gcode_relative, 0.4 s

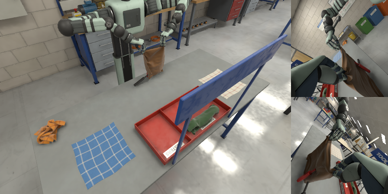R 385 -85 261, 11 22 -97, 53 81 24, 0, tips 12 34 104, 18 43 106, 4 43 106, -11 38 102. L 380 94 257, 6 -24 -97, -24 94 -25, 0, tips 13 -31 105, 18 -42 105, 6 -41 106, -10 -38 102. Base. Camera 1162 -583 770, -58 39 -72, 57 82 -1

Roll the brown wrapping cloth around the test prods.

T1 G91 G1 X-0.1 Y-0.5 Z0.5 A0.0 B0.2 C0.0 S0.0
T2 G91 G1 X0.0 Y-0.4 Z0.2
